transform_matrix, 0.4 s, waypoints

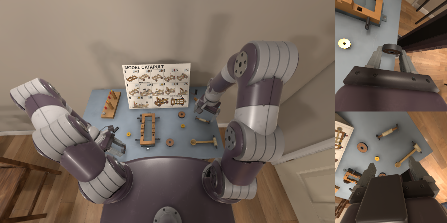R 396 -200 173, -1 1 -100, -57 -82 0, 94. L 234 257 63, -22 -65 -73, -95 -1 30, 49. Base. Head 0 57. Camera 11 1 805, 54 0 -84, 0 -100 0
right matrix: 0.823 -0.568 -0.006 0.396 -0.568 -0.823 0.007 -0.200 -0.009 -0.002 -1.000 0.173; gripper: 0.094
left matrix: 0.209 -0.952 -0.222 0.234 -0.759 -0.015 -0.651 0.257 0.617 0.304 -0.726 0.063; gripper: 0.049
base: 0.000 0.000 0.000
head: 0.000 1.001

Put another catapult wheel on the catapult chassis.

right matrix: 0.823 -0.568 -0.006 0.396 -0.568 -0.823 0.008 -0.200 -0.009 -0.003 -1.000 0.172
left matrix: 0.029 -0.999 0.022 0.301 -0.700 -0.036 -0.713 0.223 0.714 0.005 -0.701 0.034; gripper: 0.039
